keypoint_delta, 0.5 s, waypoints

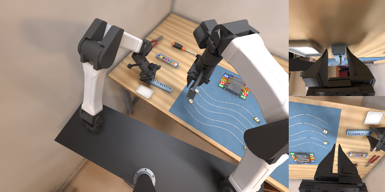R 185 473 282, 1 99 15, -83 -8 55, 8. L 36 670 433, 56 76 -34, 50 3 87, 47. Camera 684, 0 89 45, 100 0 0

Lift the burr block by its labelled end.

R500500500504500498496500503 L501503501488497480516500527
